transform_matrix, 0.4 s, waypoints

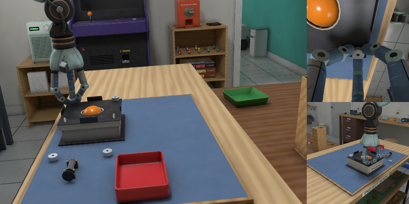R 392 94 86, -1 0 -100, -92 40 1, 16, tips 0 -15 147, 14 8 146, -14 8 147. Base. Camera 583 -799 388, 4 94 -35, 100 -7 -6
matrix: -0.400 -0.916 -0.005 0.392 -0.916 0.400 0.003 0.094 -0.001 0.006 -1.000 0.086; gripper: 0.016; thumb: 0.000 -0.015 0.147; index: 0.014 0.008 0.146; middle: -0.014 0.008 0.147
base: 0.000 0.000 0.000

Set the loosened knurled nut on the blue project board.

matrix: 0.049 -0.999 -0.001 0.392 -0.999 -0.049 0.001 0.095 -0.001 0.001 -1.000 0.089; gripper: 0.001; thumb: 0.000 -0.006 0.143; index: 0.004 0.003 0.141; middle: -0.003 0.001 0.141
